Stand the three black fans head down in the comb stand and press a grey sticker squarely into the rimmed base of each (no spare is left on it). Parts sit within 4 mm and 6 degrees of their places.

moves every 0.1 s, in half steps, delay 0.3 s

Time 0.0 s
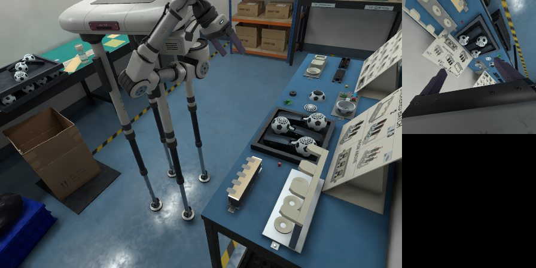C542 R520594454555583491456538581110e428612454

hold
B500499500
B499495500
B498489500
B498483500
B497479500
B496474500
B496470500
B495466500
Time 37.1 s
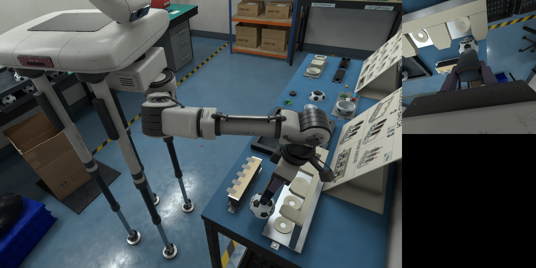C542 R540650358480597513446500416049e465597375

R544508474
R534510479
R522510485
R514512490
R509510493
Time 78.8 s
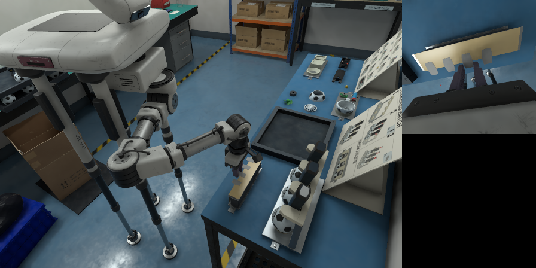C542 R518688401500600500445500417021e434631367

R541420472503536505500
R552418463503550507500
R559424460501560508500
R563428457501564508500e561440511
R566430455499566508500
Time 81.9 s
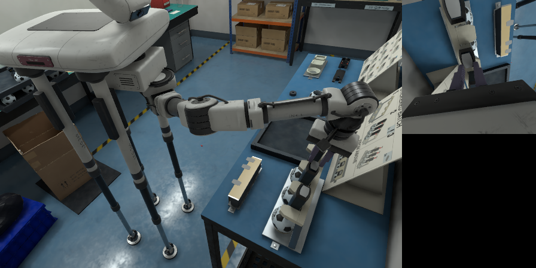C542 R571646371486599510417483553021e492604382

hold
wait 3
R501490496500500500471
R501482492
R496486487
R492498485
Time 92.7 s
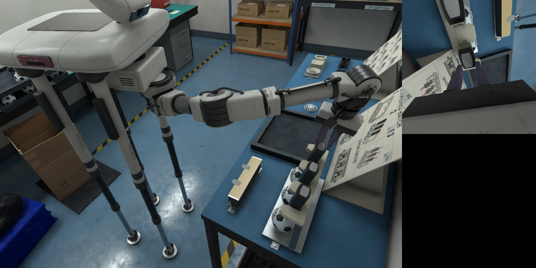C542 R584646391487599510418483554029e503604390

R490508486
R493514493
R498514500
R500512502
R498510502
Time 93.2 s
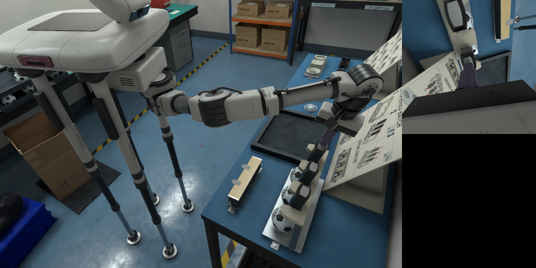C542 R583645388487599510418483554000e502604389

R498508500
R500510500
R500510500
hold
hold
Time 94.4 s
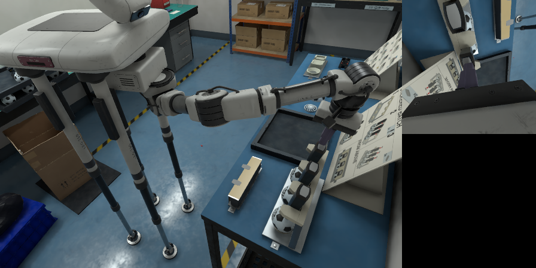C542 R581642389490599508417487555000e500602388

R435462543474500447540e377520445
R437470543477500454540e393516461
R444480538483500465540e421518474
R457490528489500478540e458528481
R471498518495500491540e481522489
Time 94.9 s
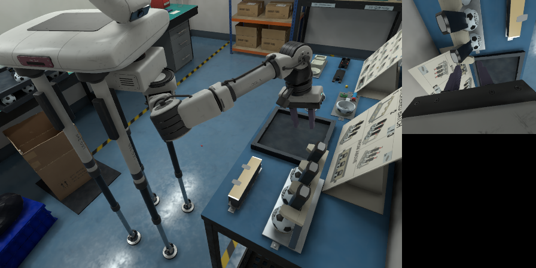C542 R566631399532594485422535552051e467600374

R486500510498500498530e495512495
R495500503e498504498
hold
hold
hold
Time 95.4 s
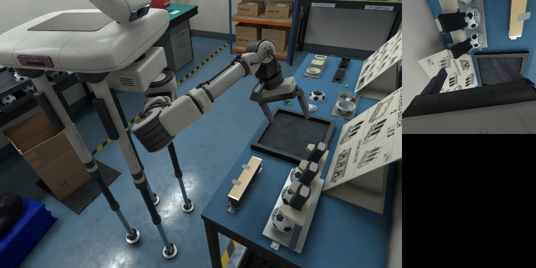C542 R559630404542589480426546549110e460604371

hold
B500500501
B501501505
B501501512
B502502519
B503503526
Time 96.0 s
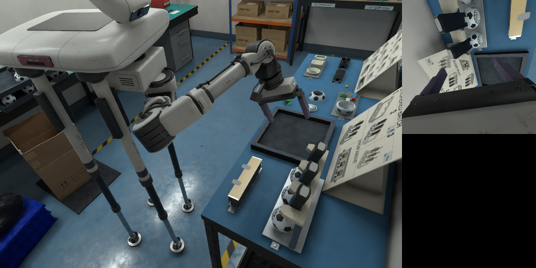C542 R559630404541589480426545549110e460604371

B504504532
B504505539
B505506545
B505506550
B506507555
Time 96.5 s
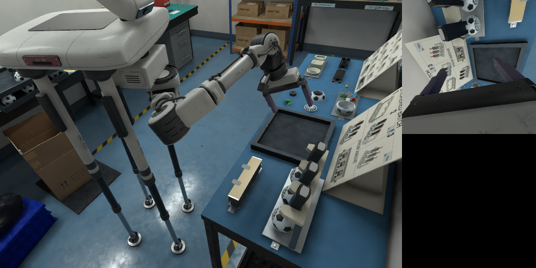C542 R567630421543589484422545543110e470604378

B507508560
B507508565
B507508570
B507509573
B508510576
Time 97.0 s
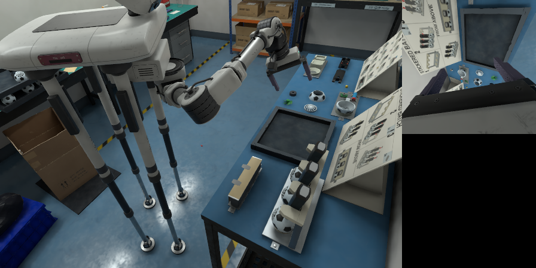C542 R578630460545589493415545526110e490604397

B508510578
B509510581
B509510582
B509511583
B508511584
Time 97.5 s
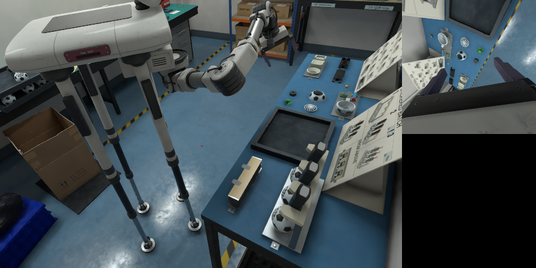C542 R580630515545589506411545501110e513604430

B508511584
B509510583
B509510581
B508510579
B508510577
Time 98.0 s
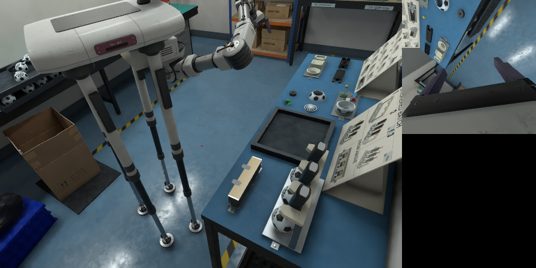C542 R561630581541589521416545471110e527604483

B508510575
B508509571
B507508567
B506508563
B506507558
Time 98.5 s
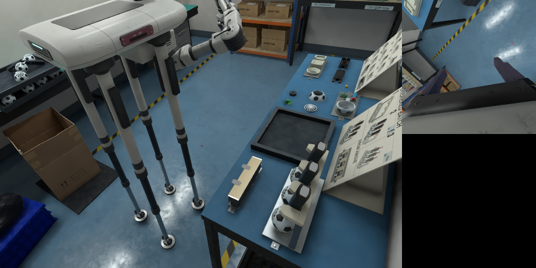C542 R534630624534589530426545451110e526604517

B506506552
B505506547
B504505541
B504504535
B503503529
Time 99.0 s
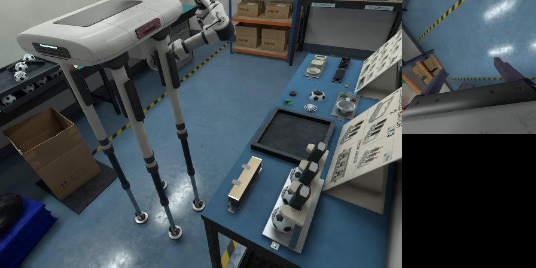C542 R502630654527589537438545436110e518604549

B503503522
B502502515
B501501508
hold
hold
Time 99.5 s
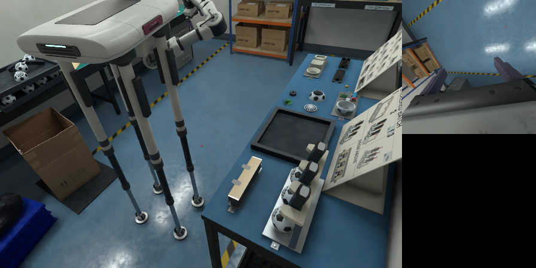C542 R484630667523589540446545429110e510604565

hold
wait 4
R500502500
R500506500
R500512500e500512500
R500520500e500522500
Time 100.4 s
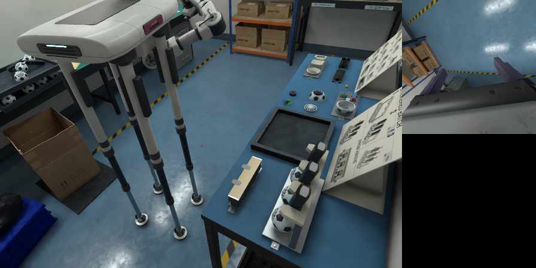C542 R482630668522589540446545429110e509604567

R500526500e500528500
R500530500e500532500
R500538500e500538500
R500544500e500542500
R500550500e500544500
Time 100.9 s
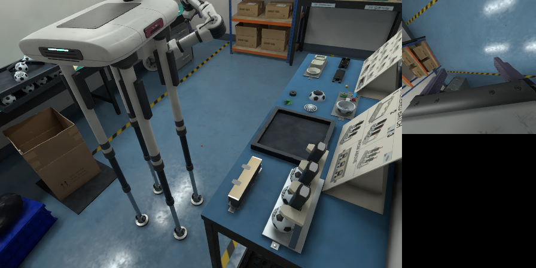C542 R482634668522589540446545429110e509608567

R500550500e502546500
R500542500e500542500
R500540500e500542500
R500542500e500542500
R500542500e500540500
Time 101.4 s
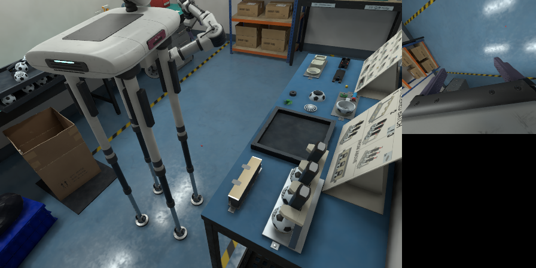C542 R482646668522589540446545429110e509620567

R500542500e500540500
R500538500e500540500
R500538500e500540500
R500540500e500540500
R500540500e500540500
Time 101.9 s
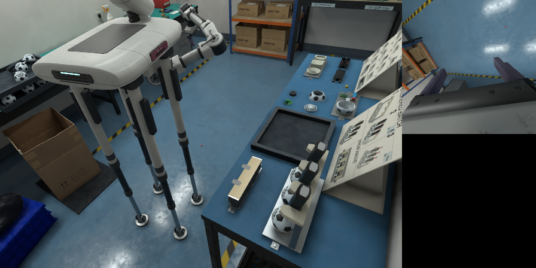C542 R482657668522589540446545429110e509631567

R500540500e500540500
R500538500e500540500
R500540500e500540500
R500540500e500540500
R500540500e500540500
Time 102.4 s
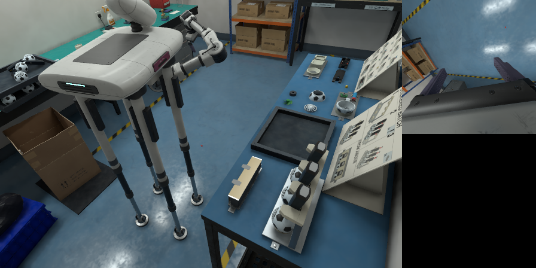C542 R482668668522589540446545429110e509641567

R500540500e500540500
R500540500e500540500
R500540500e500540500
R500540500e500540500
R500540500e500540500
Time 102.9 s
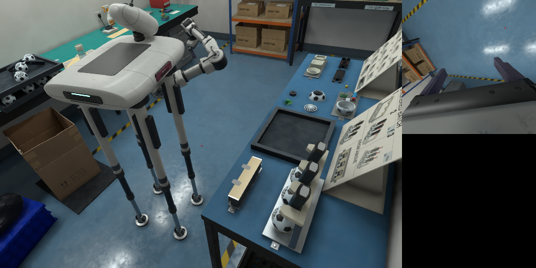C542 R482680668522589540446545429110e509654567

R500540500e500540500
R500540500e500540500
R500538500e500538500
R500538500e500538500
R500538500e500538500
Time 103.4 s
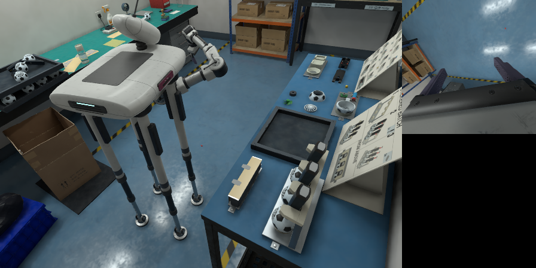C542 R482689668522589540446545429110e509663567

R500538500e500538500
R500536500e500538500
R500540500e500538500
R500538500e500538500
R500538500e500538500
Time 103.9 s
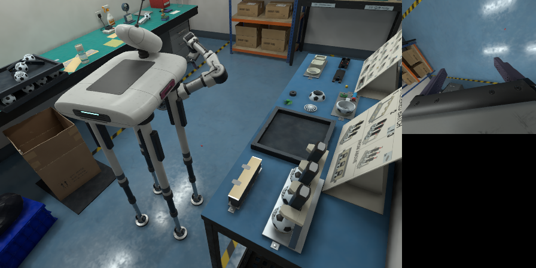C542 R482700668522589540446545429110e509673567

R500536500e500538500
R500536500e500538500
R500538500e500538500
R500540500e500538500
R500540500e500538500
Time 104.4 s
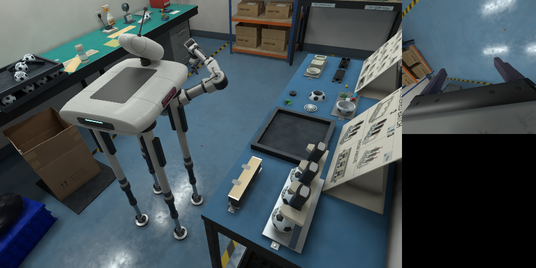C542 R482710668522589540446545429110e509683567

R500536500e500538500
R500538500e500538500
R500536500e500536500
R500536500e500536500
R500530500e498534500
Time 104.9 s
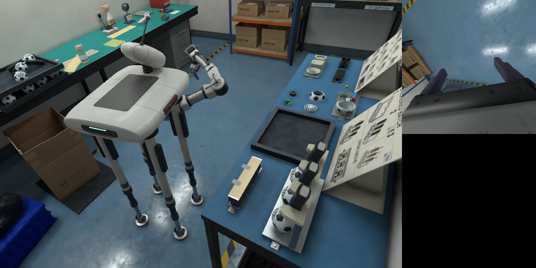C542 R482720668522589540446545429110e509694567

R500524500e496530501
R500516500e498522502
R500510500
R500506500
hold
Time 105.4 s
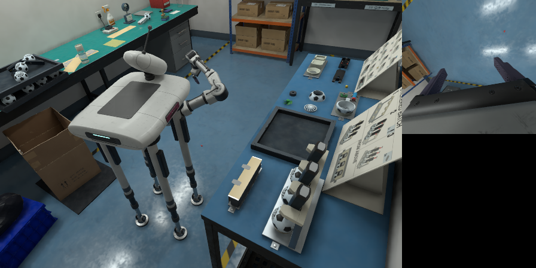C542 R482729668522589540446545429110e509704567

hold
hold
R498518500501500504500
R496538499501500508494
R494558499502498510500
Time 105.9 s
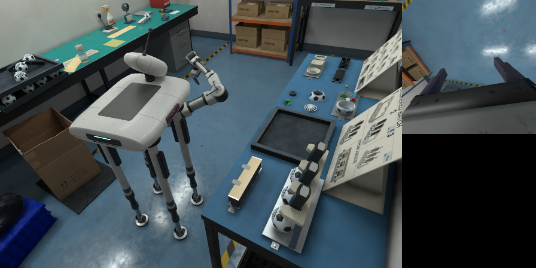C542 R482730668522589540446545429110e509704567

R492570499504498513488e515550482
R492590497505498519500e518572474
R490606497505496523485e519590470
R488618498507496523500e515600470
R486620498507498523493e509602467
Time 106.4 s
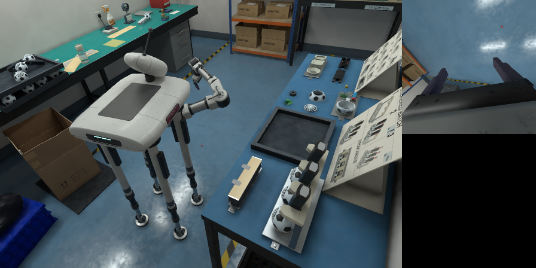C542 R481743668514589542443542429099e512712565

R486618498506498525500e501602466
R488618498506496525494e493606467
R488618496506496525500e485606463
R488618496506496525493e479600464
R490618498506498525500e475594466
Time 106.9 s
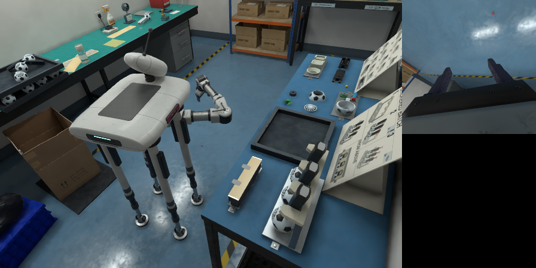C542 R478775667493588547437533430078e515738557

R490616498507498523494
R490616498507496523500
R490616498504496525493e459584476
R490616498504498525500e458576481
R490616498507498523494e460568486
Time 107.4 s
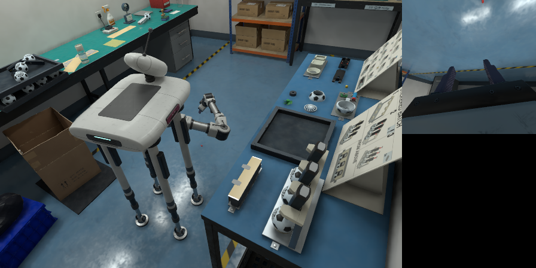C542 R476807666472581552433522429065e509765548

R488618498507496523500e476540496
R490608497505498523500e491516507
R496568497504500515500e507492509
R500524498e517476509
R500502498e523464510
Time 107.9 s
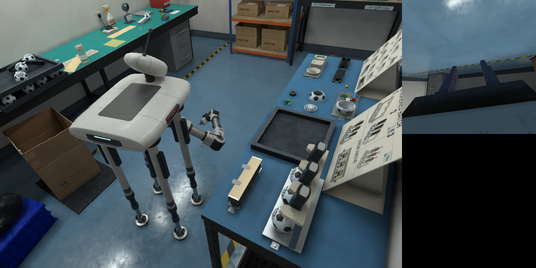C542 R473841665452569555431509428052e499784545

R496524497499498504494e506494511
R494566499502498514500e481534515
R494576499504498517500e481536519
R496542499e501502518
Re518476515
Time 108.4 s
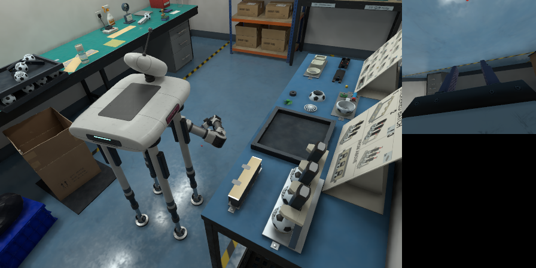C542 R472848665449566555431507428052e502780546

R498510500500500502496e512484512
R498534498501500508500e489520508
R496546497502500510500e476538509
R498528500e490514511
R500508500e510486514
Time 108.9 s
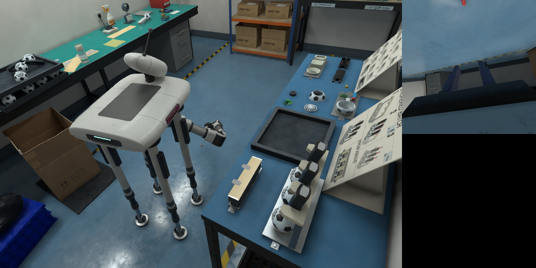C542 R472858665444561556431503427042e501782551

R500506500500500500500e514482514
R498520500501498504497e498506512
R498526500501498506500
R498518500
hold
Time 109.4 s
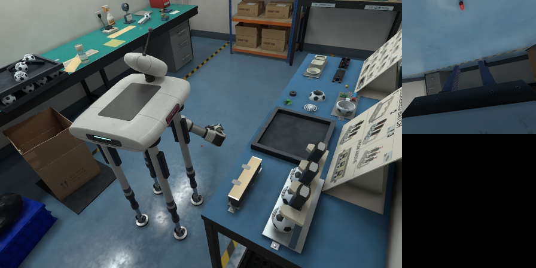C542 R471865665440557557432501427042e500785554

hold
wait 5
R500504500
R500510500e498512498
R500516500e498518498
R500512500e500514498
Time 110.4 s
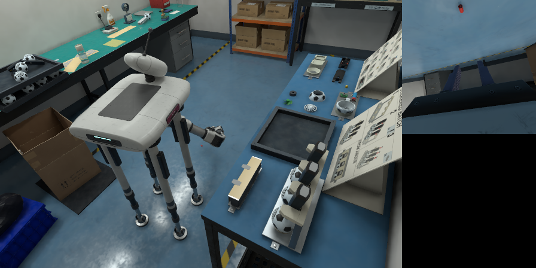C542 R471867665439556556432500427039e498787555

Re500504500
hold
hold
hold
hold
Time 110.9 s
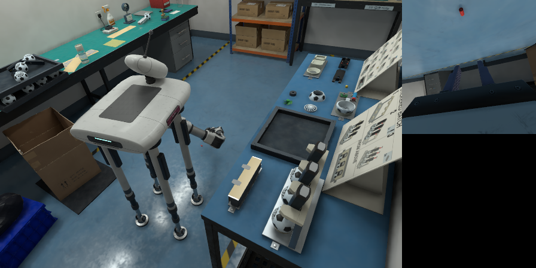C542 R471869665439556556432500427039e498790555

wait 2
R498516498e503498509
R498534498498500498497e499502518
R498556498495498495500e497506530
R498572498493498493500e492512539
R499582496493498493500e489514545
R501582494493498491495e486514549
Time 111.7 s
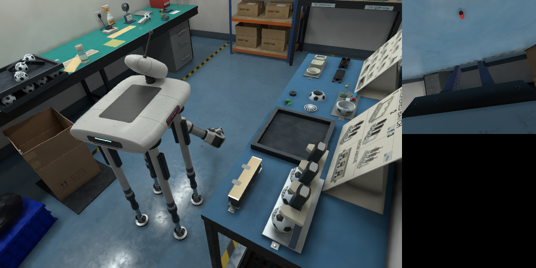C542 R471874664440557556432500427039e498790559

R499582494493498491500e483518548
R499576496495498493500e479518547
R501560496495500493500e483512542
R500540498497500495500e489506531
R500520500
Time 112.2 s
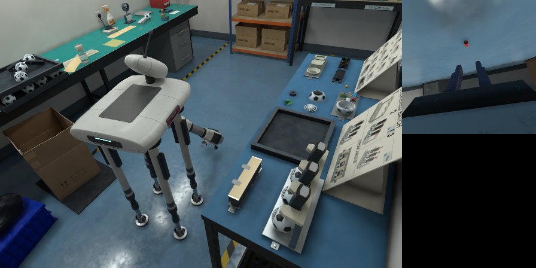C542 R471893663442564551434500425031e495794569

hold
R502500500
hold
hold
hold
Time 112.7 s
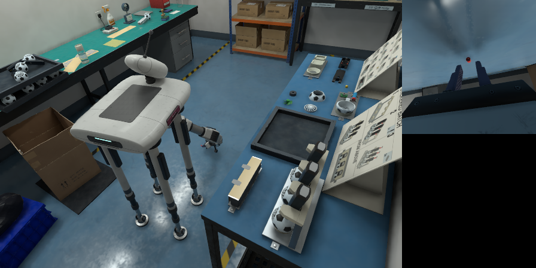C542 R471903663444566549434500425031e492796575

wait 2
R498482500500498498500
R496466497501496494500e523476479
R493460493503484480500e532464475
R486464488505472464500e539450486
R484470485507462455500e542432515
R484480483507454453500e540414553
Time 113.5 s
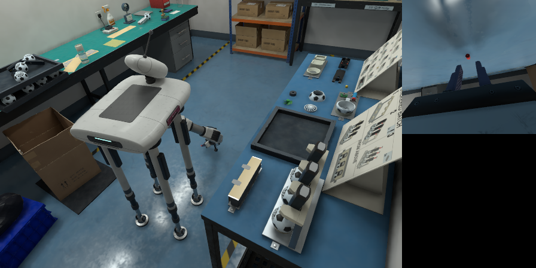C542 R470899663445567549435502424031e494794573

R484490483505450452500e530408583
R489494482501448454500e515410599
R488496484499446455500e499422599
R488496484496444457500e490442579
R486496484494442459500e486476549
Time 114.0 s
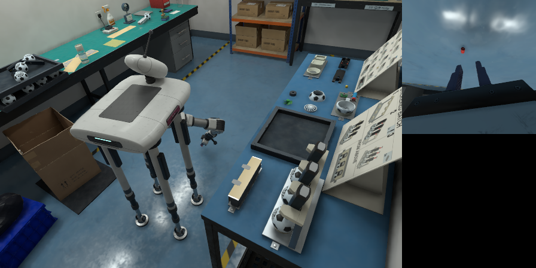C542 R466892659462586534477526406031e505770587

R488498486492440460500e488502523
R486500486489440464500e488516512
R486500486487440468500e483524516
R486500486482438469500e479528519
R484502485480438473500e475534520
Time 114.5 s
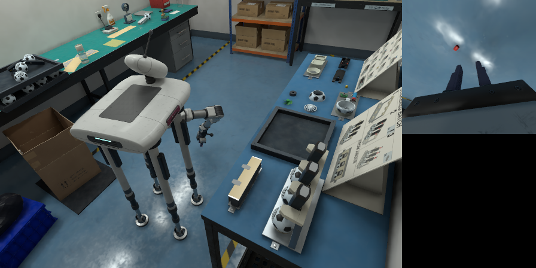C542 R462891655484598514537519409031e502765599

R484502483478438474500e470538522
R484504483475440476500e466542521
R484504483471440479500e460534534
R486504486466440483500e455528544
R486504486464442484500e450524547
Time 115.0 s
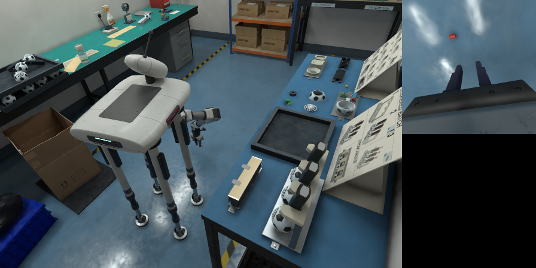C542 R459891652506600496579492439031e497771603

R484506483462442486500
R486506484459444490500
R488506486457446491500e439528539
R490506486455448493500e436534533
R488508486452448497500
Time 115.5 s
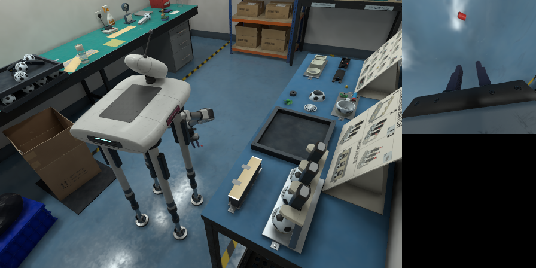C542 R454893648530592475595468495031e485779614

R488508488448452498500
R488512488447456500500
R489514490451460501500
R489516490457468502500
R491520493467478503500
